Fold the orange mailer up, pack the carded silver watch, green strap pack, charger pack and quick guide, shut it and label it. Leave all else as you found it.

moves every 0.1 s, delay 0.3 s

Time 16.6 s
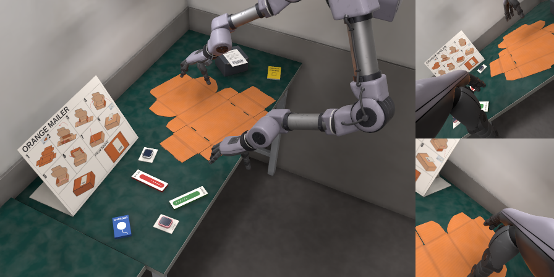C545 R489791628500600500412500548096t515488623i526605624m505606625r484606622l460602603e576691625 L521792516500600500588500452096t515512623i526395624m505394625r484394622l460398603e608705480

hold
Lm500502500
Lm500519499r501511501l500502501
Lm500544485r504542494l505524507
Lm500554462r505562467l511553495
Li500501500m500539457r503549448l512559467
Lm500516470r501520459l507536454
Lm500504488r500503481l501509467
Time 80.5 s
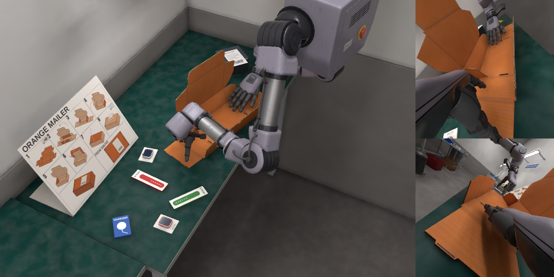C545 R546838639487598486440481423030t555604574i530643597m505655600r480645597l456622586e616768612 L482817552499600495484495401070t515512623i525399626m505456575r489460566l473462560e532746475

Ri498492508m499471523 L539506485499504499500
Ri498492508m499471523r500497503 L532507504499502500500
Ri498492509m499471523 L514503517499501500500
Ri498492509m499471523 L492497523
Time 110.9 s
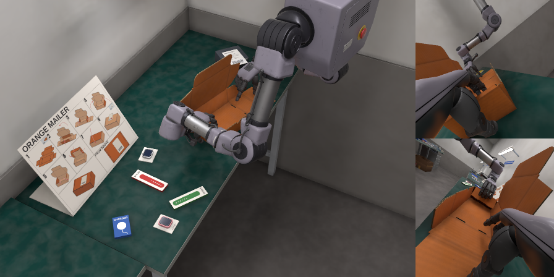C545 R542823639484596478425474439071t515488622i526605625m505543574r489540566l473537560e620768610 L499819577525593528436537433060t515489624i524413625m505414625r486416622l464417610e531762505

Rt495505501 L492506501498499509500t500496500i500506500m500505500
Rt495504501 L492506502497499509500t500496499
L492506502497499509500t500496499i499507500
L492507502497499510500t500496499i499508500m500506499
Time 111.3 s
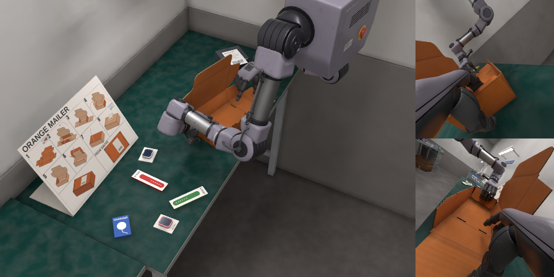C545 R542823639484596478425474439070t515489622i526605625m505543574r489540566l473537560e620768610 L496821578514596525430528434053t515482624i524414625m505414625r486416622l465421609e533763507

L493507502498498510500t500496499
L493506501498498509500t500496500i499510500
L494505500498498509500t500496500m500507500
L494504500497498508500t500496500i499511500r500502500
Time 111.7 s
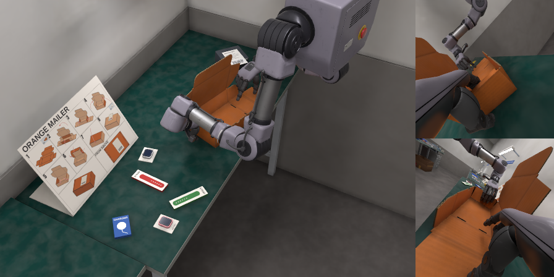C545 R542823639484596478425474439068t515491623i526605625m505543574r489540566l473537560e620768610 L494822580503597523428518433048t516477623i524413625m505414625r486416622l465421609e537764509

L495504500496498506500t500496499i499512500
L496504500t500496499m500507500r500502500
L497504501498500502500t500496499i499513500m500507500r500503500
Rt495501500 L497504501498501502500m500507499
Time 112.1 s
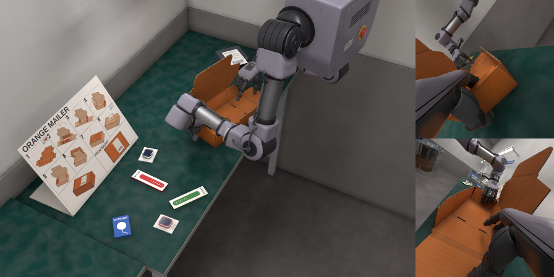C545 R542823639484596478425474439068t515491623i526605625m505543574r489540566l473537560e620768610 L493823581493597522428510431043t516472623i524413625m505415625r486416622l465421609e541765511

L497504501t501497499i499512499r500503499
L497503500t501497499i499512499r500503499
Lt501490497i499517498m500511499r500503500l501503500
Lt501490497i499517498r500503500l501506500
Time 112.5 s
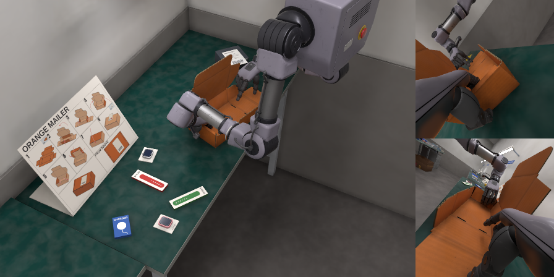C545 R542823639484596478425474439068t515491623i526605625m505543574r489540566l473537560e620768610 L494823582492598520427508432035t516468622i524416625m505418624r486419622l465421609e542766513

Rt496502500 Lt501490497i499518498m500511499r500503500l501507500
Lt501489496r500503500
Lt501488496i499517498r500503500
Lt501487495r500503500
